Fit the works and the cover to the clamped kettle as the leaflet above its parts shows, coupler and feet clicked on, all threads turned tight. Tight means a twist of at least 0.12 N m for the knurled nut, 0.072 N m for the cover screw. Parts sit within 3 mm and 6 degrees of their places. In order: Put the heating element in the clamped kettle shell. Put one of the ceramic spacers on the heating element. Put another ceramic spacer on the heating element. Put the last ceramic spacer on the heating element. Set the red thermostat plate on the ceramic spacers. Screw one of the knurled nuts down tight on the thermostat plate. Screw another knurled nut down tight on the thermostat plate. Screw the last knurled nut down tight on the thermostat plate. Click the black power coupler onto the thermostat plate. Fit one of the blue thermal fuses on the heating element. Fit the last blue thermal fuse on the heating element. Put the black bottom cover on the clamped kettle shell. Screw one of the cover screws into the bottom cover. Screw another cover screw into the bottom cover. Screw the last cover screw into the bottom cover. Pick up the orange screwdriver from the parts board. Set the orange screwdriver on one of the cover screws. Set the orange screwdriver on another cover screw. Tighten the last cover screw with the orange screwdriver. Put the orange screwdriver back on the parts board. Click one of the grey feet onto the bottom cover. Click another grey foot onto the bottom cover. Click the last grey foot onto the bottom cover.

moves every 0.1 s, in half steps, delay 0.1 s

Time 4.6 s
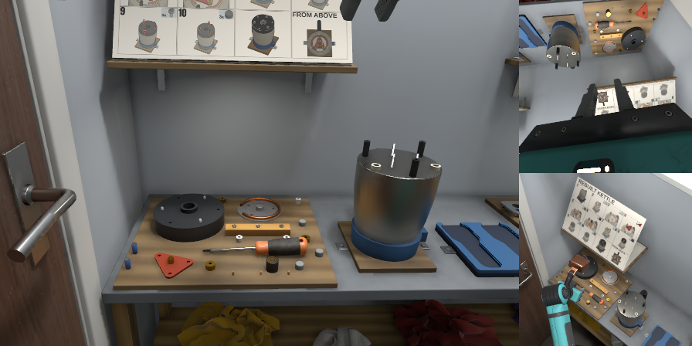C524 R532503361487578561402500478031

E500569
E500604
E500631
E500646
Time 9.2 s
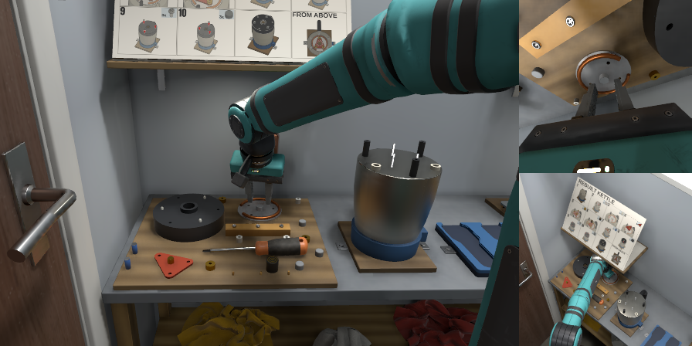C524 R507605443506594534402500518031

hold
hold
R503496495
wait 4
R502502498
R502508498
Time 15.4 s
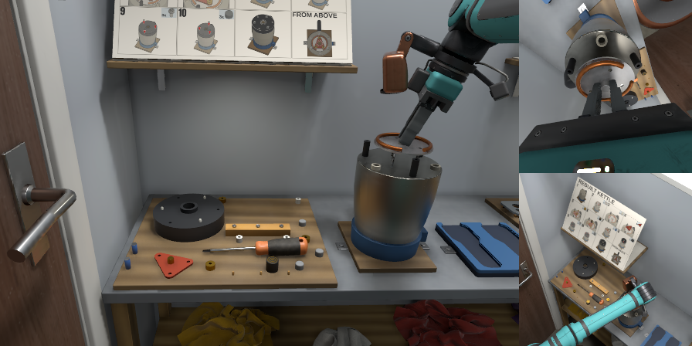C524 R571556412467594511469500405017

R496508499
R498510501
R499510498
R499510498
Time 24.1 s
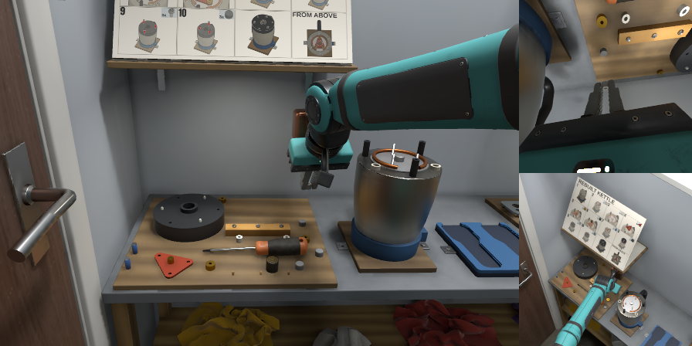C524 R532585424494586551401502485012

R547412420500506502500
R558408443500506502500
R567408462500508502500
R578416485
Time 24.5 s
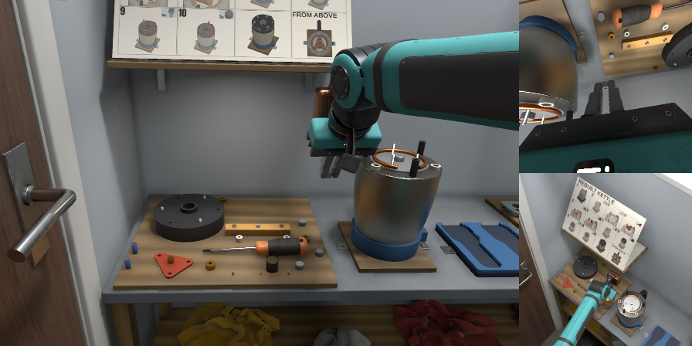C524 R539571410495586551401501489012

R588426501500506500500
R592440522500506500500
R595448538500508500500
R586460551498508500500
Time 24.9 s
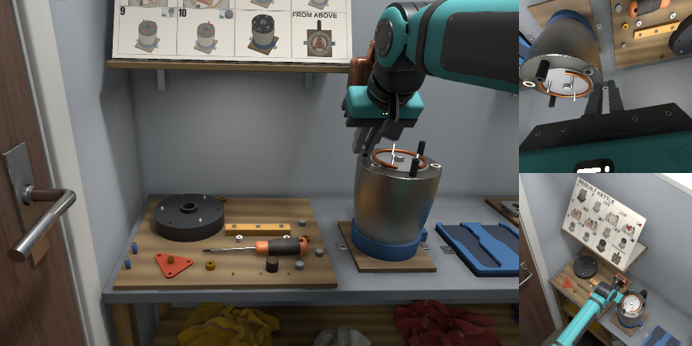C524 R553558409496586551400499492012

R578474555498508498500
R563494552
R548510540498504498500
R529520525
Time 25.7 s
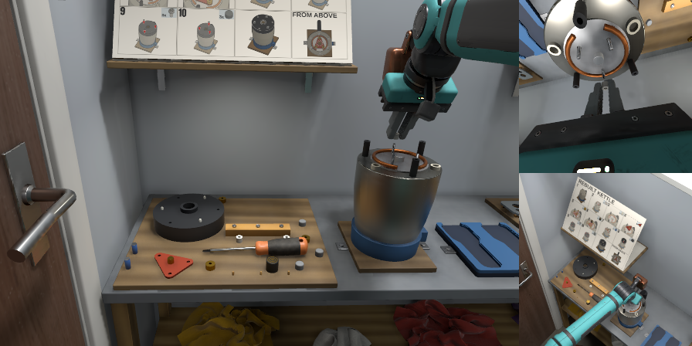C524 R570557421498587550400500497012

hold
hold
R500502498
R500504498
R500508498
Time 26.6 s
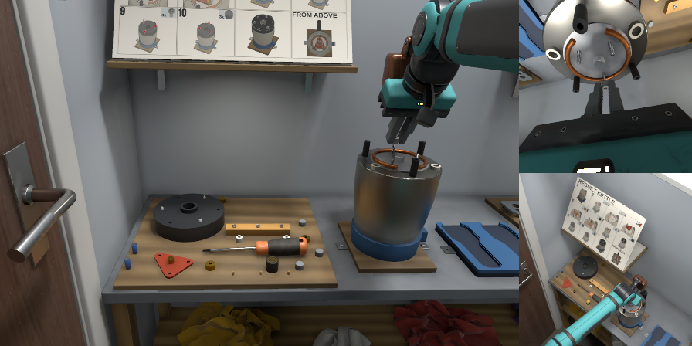C524 R571559421498587550400500497012

hold
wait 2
R500504498
R500508498
R500516498
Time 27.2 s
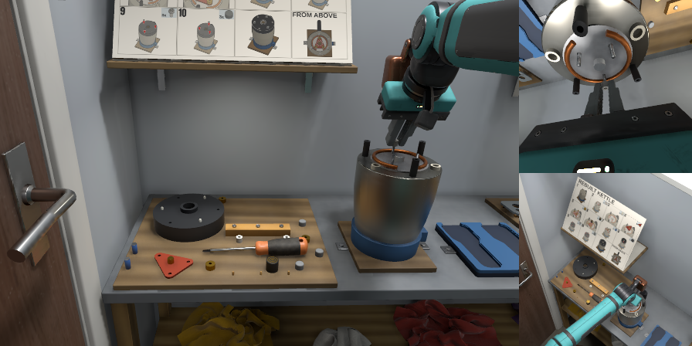C524 R571560421498587550400500497012

R498520498
R498520498
R498516500
R500510500
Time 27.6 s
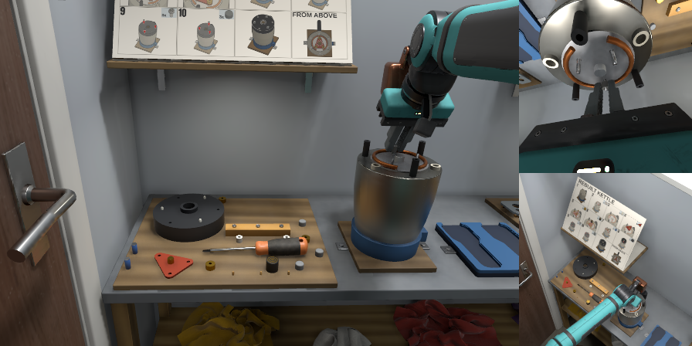C524 R570563421498587550400500497012

hold
R500500498
hold
hold
R500500498500500500510
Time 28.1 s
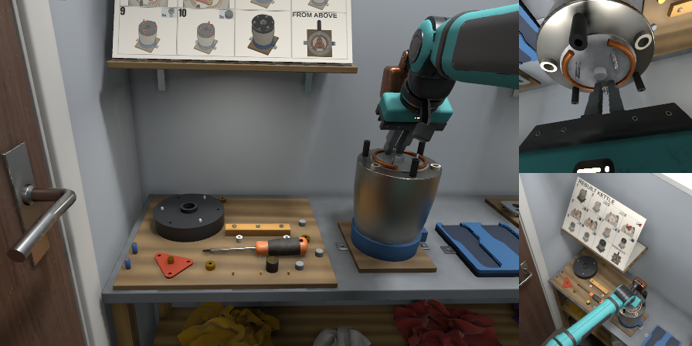C524 R571564421498587550400500497012

R500500498500500500507
hold
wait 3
R500492498
R500482498
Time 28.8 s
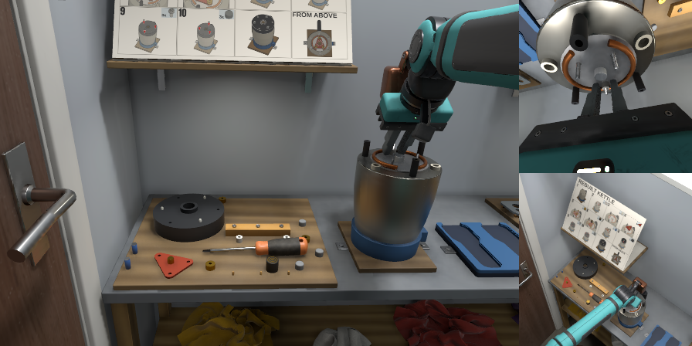C524 R571565421498587550400500497019

R500464498
R498450496
R492446490498500500500
R483448480
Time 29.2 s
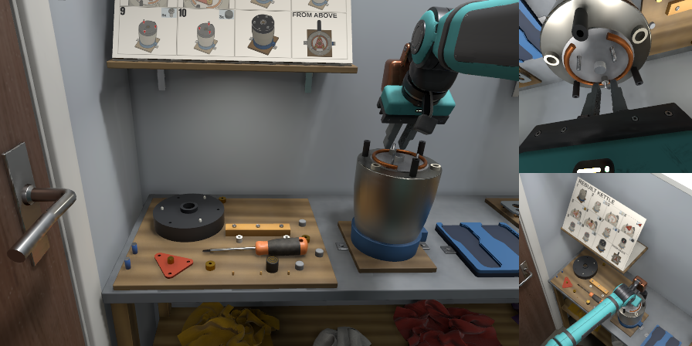C524 R571560421498587550400500497019

R467462463494498500500
R451472447492496498508
R438492432486494498500
R431508425484494499500
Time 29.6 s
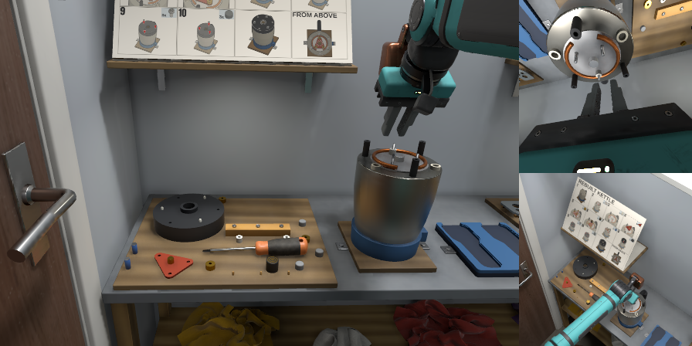C524 R566553416498588548400500497027

R425528429482494499500
R421546436480494499500
R421562451478492499500
R422576463476492500500
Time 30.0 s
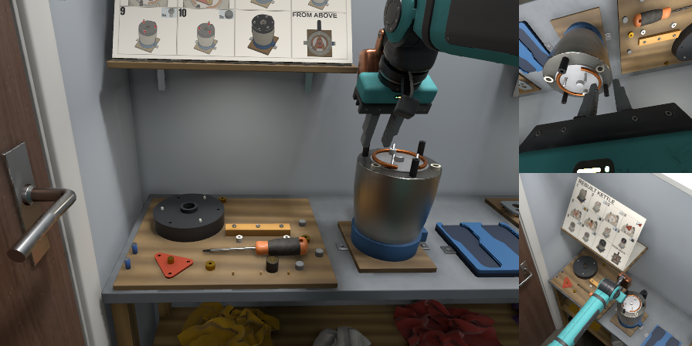C524 R554557404498592539400501493027

R427592480474492500500
R428602493472492497500
R431610509468490497500
R431612518468490496500
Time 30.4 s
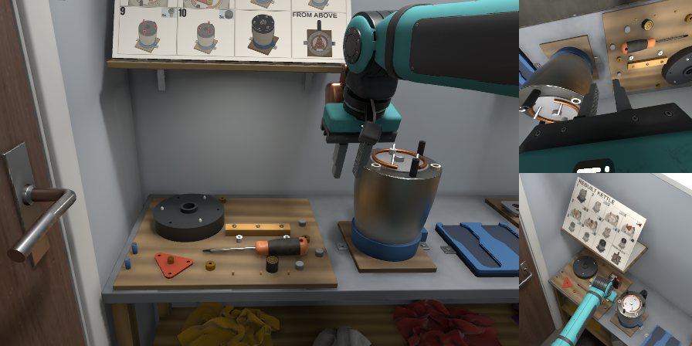C524 R542571400498597526401501489027

R434614526466490496500
R435610529466490495500
R438598533466490495500
R443586535466492496500
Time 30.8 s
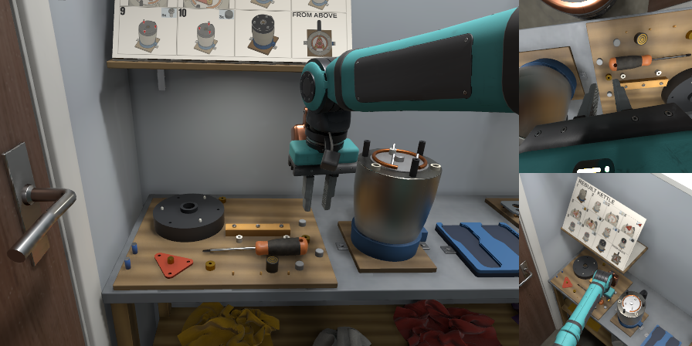C524 R531590404500600507401501483027

R451566531470492496500
R462550527474494497500
R474534517480496496500
R486522509486498497500
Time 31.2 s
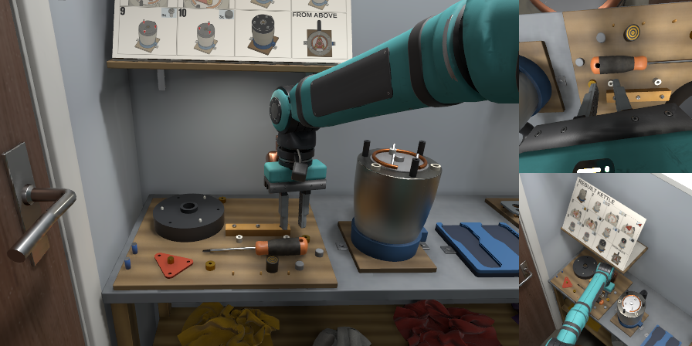C524 R522602410503599489402500478027

R493512503
hold
hold
R500498498
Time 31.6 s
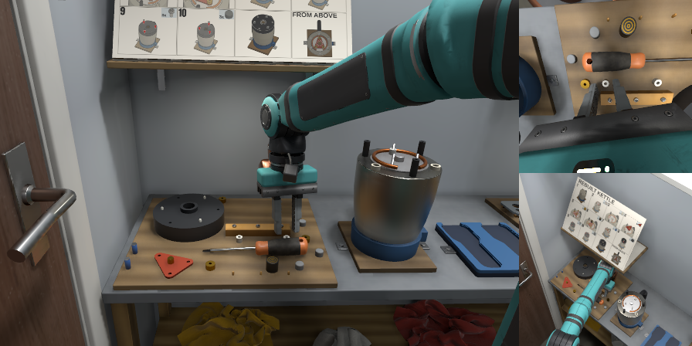C524 R520606411504598483403500477027

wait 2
R500502498
R500506498
R500514498
R500518498
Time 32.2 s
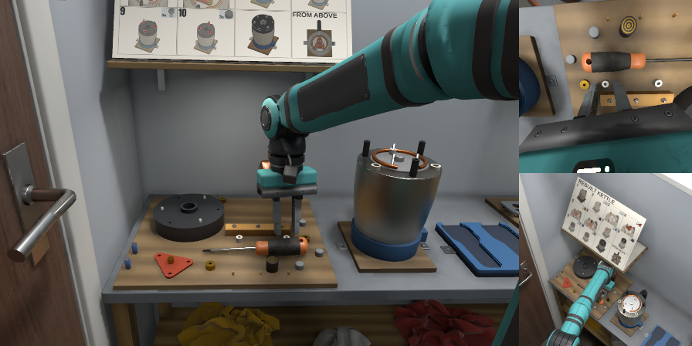C524 R520607411504598483403500477027

R502518499
R502514499
hold
hold
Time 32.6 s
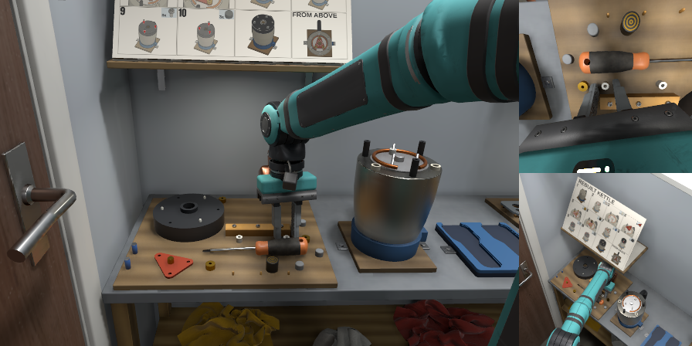C524 R520610411504598483403500477027

hold
R500498498500500500482
hold
hold
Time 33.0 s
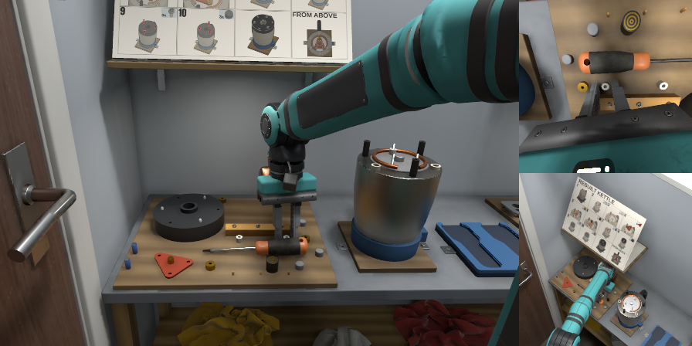C524 R520610411504598483403500477013

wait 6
R503498497
hold
hold
R500490498
R502480499
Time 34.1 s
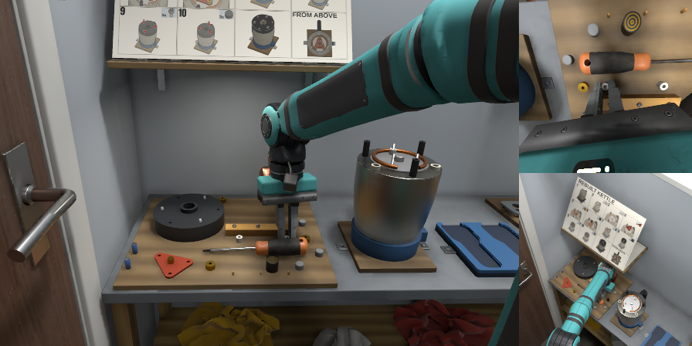C524 R520610411504598483403500477011

R507464496506498501500
R514452491512494501500
R526444477518492502500
R537440466522488501500
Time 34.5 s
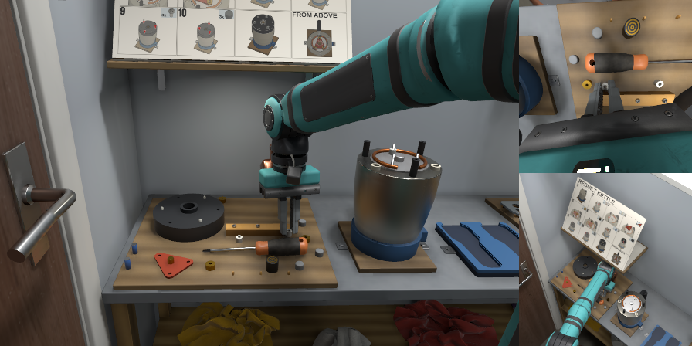C524 R522605410504599487403501476011

R554432452520486503500
R565422443516482502500
R577414439510482501500
R581412440506482500500
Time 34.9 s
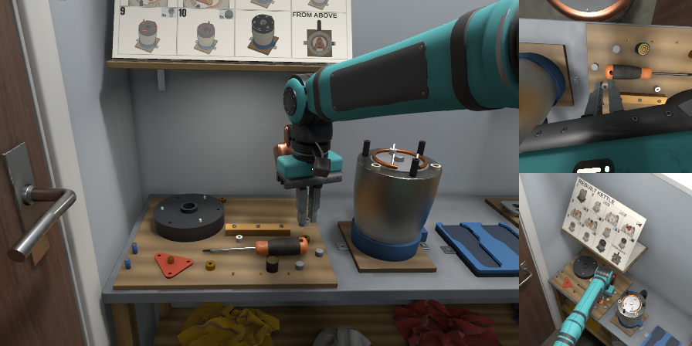C524 R530593403503600498405502468011

R582410442502484501500
R583408446500484500500
R582406454496484498500
R584404463495484498500
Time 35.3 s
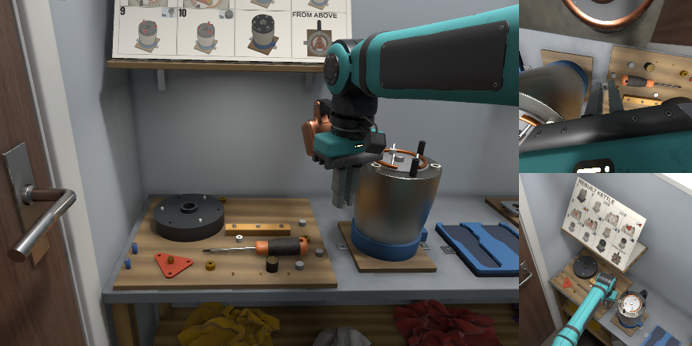C524 R544578393502600500409502459011

R585404478493484497500
R587404492492484498500
R586412509492484498500
R584424522492486498500
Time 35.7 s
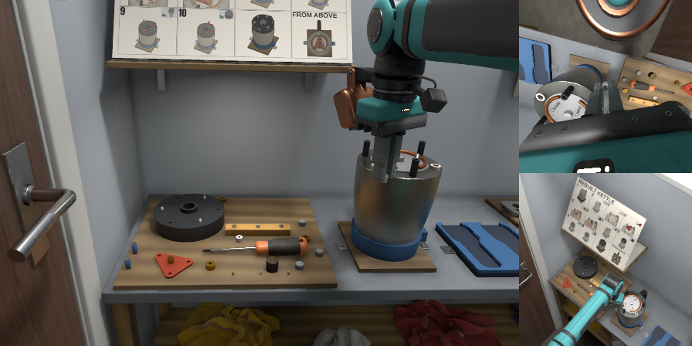C524 R558563390503600497413501450011

R580442533493488496500
R574460544492488495500
R561476553490490494500
R546490562488490492500
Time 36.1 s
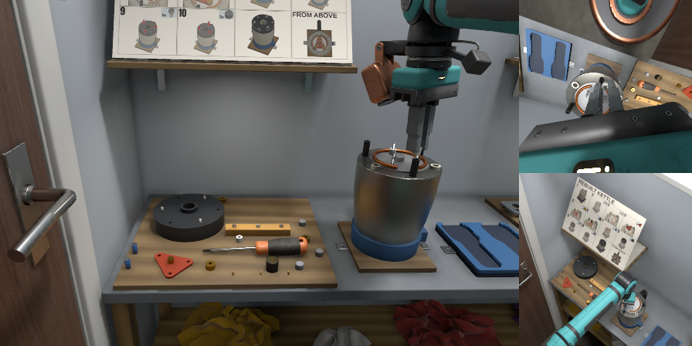C524 R571553395505600493417500444011

R528504561488492492500
R518516554491492491500
R510522534495494494500
R504520515
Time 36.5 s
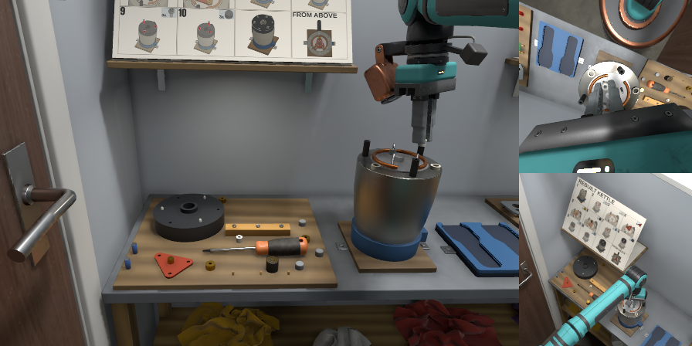C524 R576554405509599487420500440011

R500514503
hold
hold
hold
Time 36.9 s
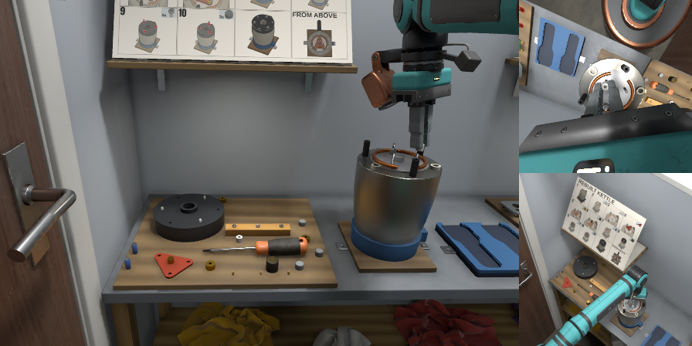C524 R577557407511599486421500439011

hold
R500502497
R498504499
R498508499
R498508499
R501510498
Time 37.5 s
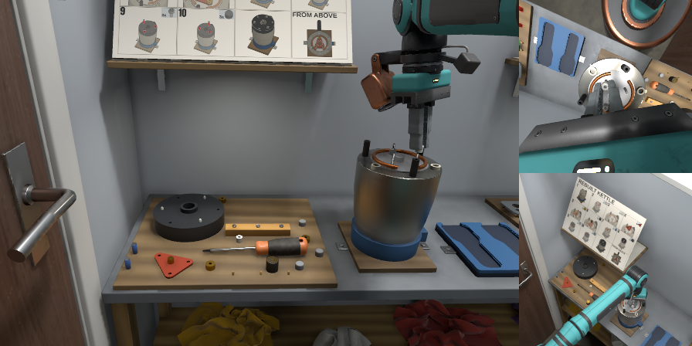C524 R577558407511599486421500439011

R501508498
R501506498
hold
hold
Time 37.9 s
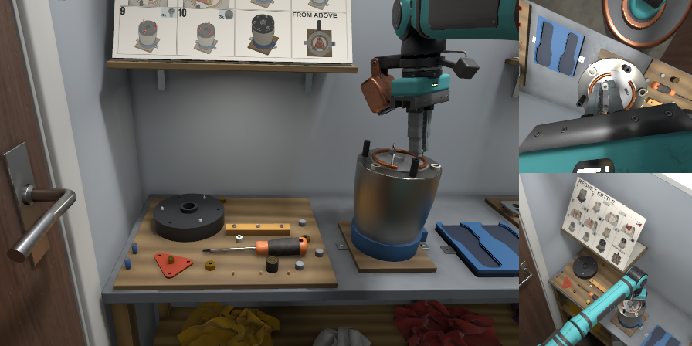C524 R577559407511599487421500439011

hold
R500502497
R500508497
R500516497
R500522497
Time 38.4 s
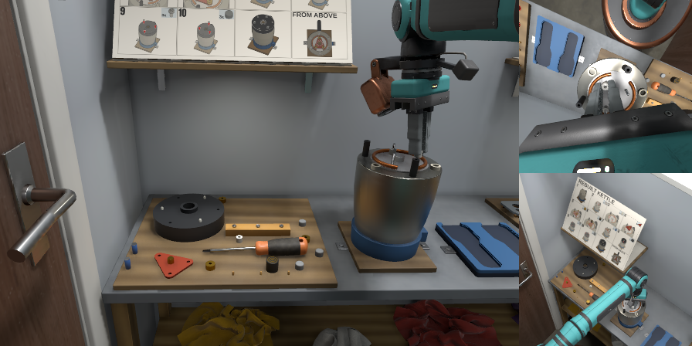C524 R577560407511599487421500439011

R498520499
R498516499
hold
R500504497
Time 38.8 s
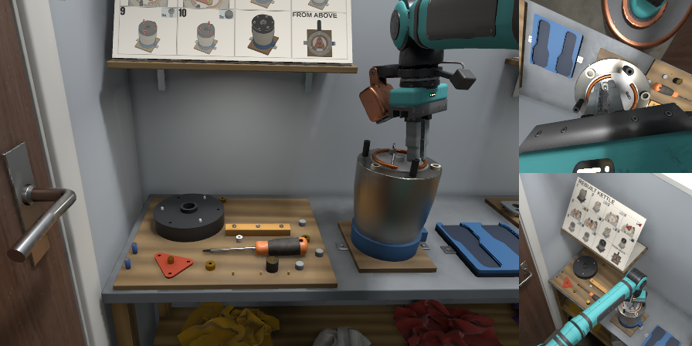C524 R577564407511599486421500439011

hold
hold
hold
R501500498500500500508
hold
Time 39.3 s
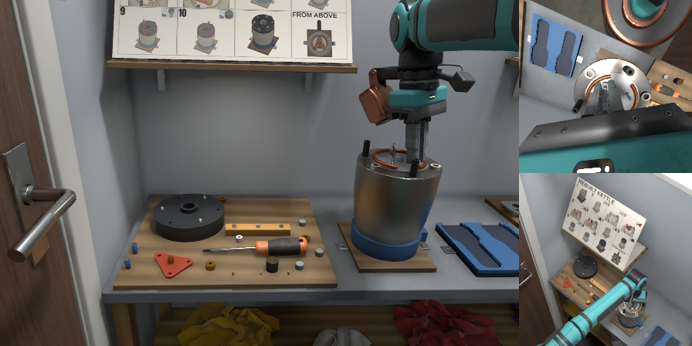C524 R577564407511599487421500439011

hold
hold
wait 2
R500490497
R500480497
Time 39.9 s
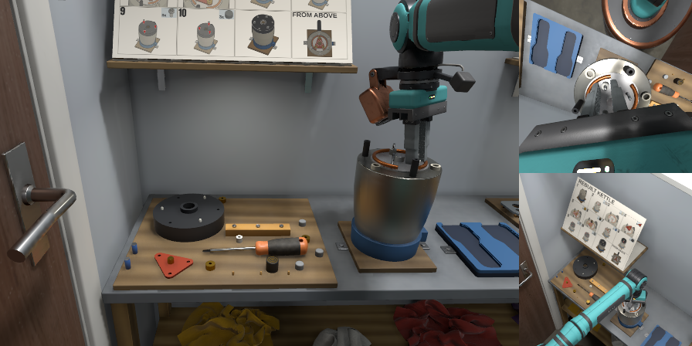C524 R577564407511599486421500439019

R500462497
R498450496
R495448484503504502500
R491456465506508505500
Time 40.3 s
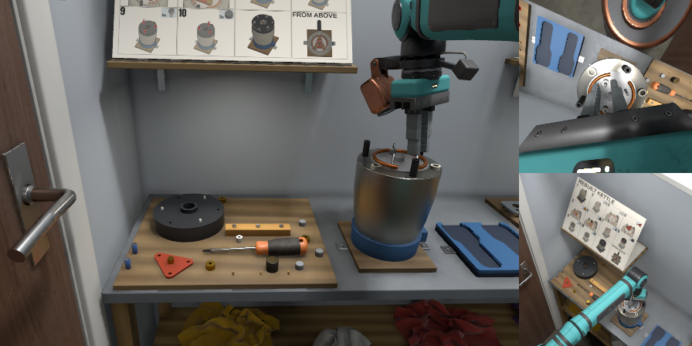C524 R577559407511599487421500439019

R480468447510512507500
R466484435512514507508
R443502435513516507500
R425520439513520506500
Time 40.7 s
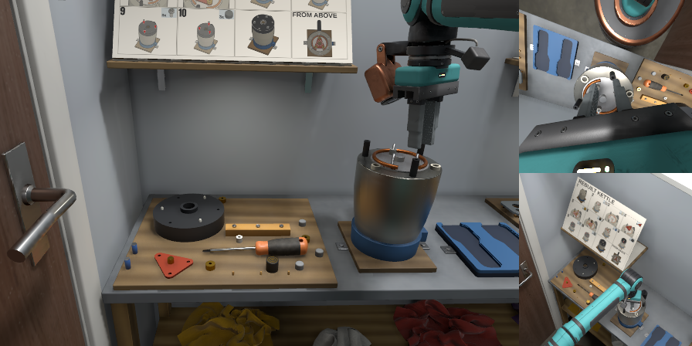C524 R573554398506599491417501445027

R407542449511522505500
R396560460507526504500
R391574473505526503500
R387580487504528502500
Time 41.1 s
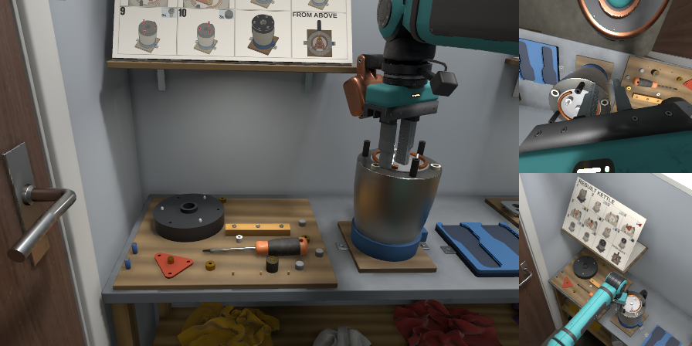C524 R558561390504600497410502456027

R390584499502530501500
R389584510499530502500
R391586519497530501500
R390584528496530501500
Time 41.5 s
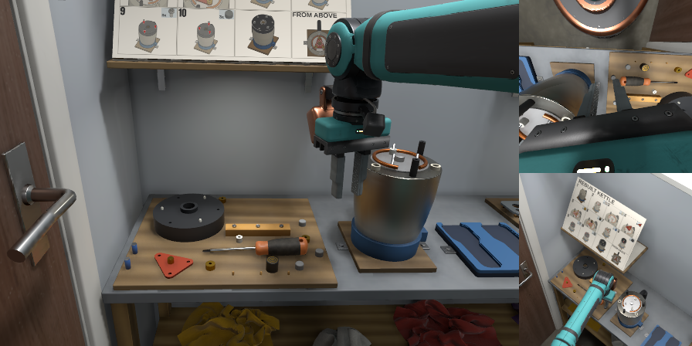C524 R540575390503600497404502472027

R391584534494530500500
R391582539493530503500
R390580543493530503500
R391576545492530503500
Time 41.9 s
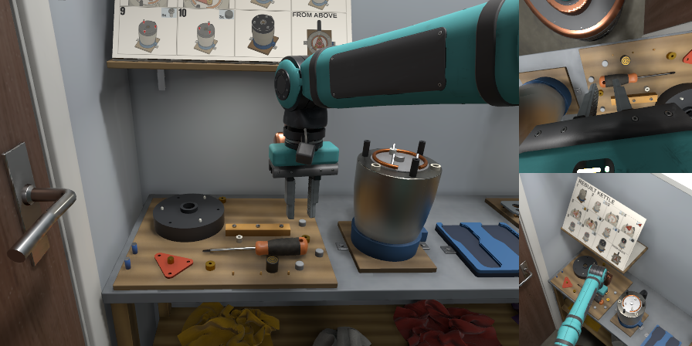C524 R522589396502600493401502488027

R395566550490528501500
R399558555490526501500
R413548551490522502500
R431540544490518502500
